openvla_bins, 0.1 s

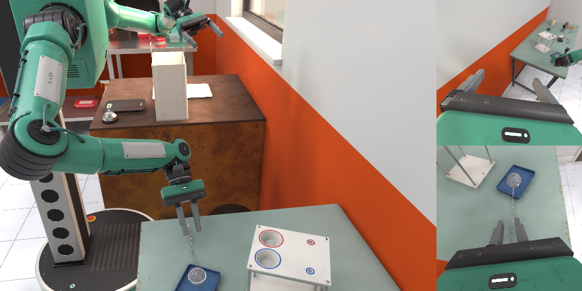R -70 219 875, 25 94 -23, -93 18 -31, 25. L -41 -390 1220, 61 71 -35, -78 45 -44, 110. Camera 656, 1 -88 -48

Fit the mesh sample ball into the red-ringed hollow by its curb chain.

127 129 129 128 128 128 49 128 128 128 128 128 128 255
